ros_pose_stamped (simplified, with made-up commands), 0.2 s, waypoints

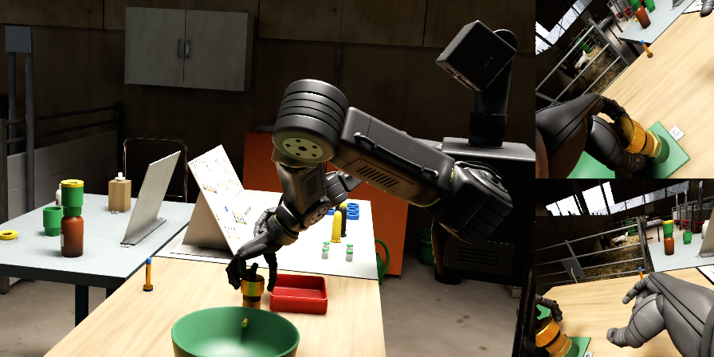R 480 -54 962, 4 82 -58, 100 -5 0, 27, tips 12 12 104, 12 66 105, 5 36 62, -8 33 56, -18 33 50. L 453 126 918, -2 0 -100, -99 -12 2, 53, tips 13 -6 105, 20 -71 105, 5 -72 105, -8 -34 55, -18 -33 50. Base. Camera 121 1199 1339, 28 -94 -18, -95 -29 6
right_pose: {position: {x: 0.4801, y: -0.0537, z: 0.9617}, orientation: {x: -0.643, y: -0.612, z: -0.333, w: 0.318}}
right_gripper: {position: 0.0265}
right_thumb: {thumb_x: 0.0124, thumb_y: 0.0122, thumb_z: 0.1043}
right_index: {index_x: 0.0124, index_y: 0.0662, index_z: 0.1053}
right_middle: {middle_x: 0.0052, middle_y: 0.0365, middle_z: 0.0622}
right_ring: {ring_x: -0.0084, ring_y: 0.0335, ring_z: 0.0557}
right_little: {little_x: -0.0182, little_y: 0.0327, little_z: 0.0504}
left_pose: {position: {x: 0.4529, y: 0.1260, z: 0.9176}, orientation: {x: 0.747, y: -0.665, z: -0.006, w: 0.007}}
left_gripper: {position: 0.0525}
left_thumb: {thumb_x: 0.0125, thumb_y: -0.0064, thumb_z: 0.1046}
left_index: {index_x: 0.0200, index_y: -0.0714, index_z: 0.1055}
left_middle: {middle_x: 0.0055, middle_y: -0.0717, middle_z: 0.1053}
left_ring: {ring_x: -0.0080, ring_y: -0.0339, ring_z: 0.0549}
left_little: {little_x: -0.0182, little_y: -0.0328, little_z: 0.0499}
base: {forward: 0.0000, left: 0.0000, turn_left: 0.000}

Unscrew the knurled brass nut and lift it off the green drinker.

right_pose: {position: {x: 0.4802, y: -0.0531, z: 0.9615}, orientation: {x: -0.643, y: -0.612, z: -0.332, w: 0.318}}
right_gripper: {position: 0.0268}
right_thumb: {thumb_x: 0.0122, thumb_y: 0.0119, thumb_z: 0.1043}
right_index: {index_x: 0.0123, index_y: 0.0664, index_z: 0.1054}
right_middle: {middle_x: 0.0059, middle_y: 0.0365, middle_z: 0.0624}
right_ring: {ring_x: -0.0084, ring_y: 0.0335, ring_z: 0.0558}
right_little: {little_x: -0.0178, little_y: 0.0320, little_z: 0.0499}
left_pose: {position: {x: 0.4538, y: 0.1290, z: 0.9182}, orientation: {x: 0.542, y: -0.841, z: -0.001, w: 0.005}}
left_gripper: {position: 0.0526}
left_thumb: {thumb_x: 0.0127, thumb_y: -0.0058, thumb_z: 0.1046}
left_index: {index_x: 0.0200, index_y: -0.0712, index_z: 0.1055}
left_middle: {middle_x: 0.0055, middle_y: -0.0715, middle_z: 0.1053}
left_ring: {ring_x: -0.0080, ring_y: -0.0340, ring_z: 0.0544}
left_little: {little_x: -0.0177, little_y: -0.0325, little_z: 0.0493}
base: {forward: -0.0001, left: -0.0001, turn_left: 0.000}
